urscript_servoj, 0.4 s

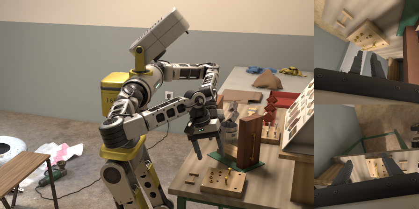R joints 66 85 -50 123 87 -91 -46, 385 -359 1051, 30 0 -95, -95 13 -30, 72. L joints 85 34 -95 125 62 -49 -143, 371 -43 978, 24 -62 -75, 90 43 -6, 21. Torso joints 426. Base. Camera 477 -1584 1667, -21 92 -33, 97 22 0
servoj([1.1543, 1.4813, -0.8703, 2.1495, 1.5145, -1.5874, -0.7966]) # right
rq_move(89) # right
servoj([1.4898, 0.5934, -1.6578, 2.1800, 1.0880, -0.8499, -2.5010]) # left
rq_move(207) # left
set_torso([0.426])
set_base([0.000, 0.000, 0.0000])

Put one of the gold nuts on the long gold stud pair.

servoj([1.2569, 0.4812, -1.7463, 1.9023, 0.8124, -0.4967, -2.6518]) # left
set_base([0.000, 0.000, 0.0001])
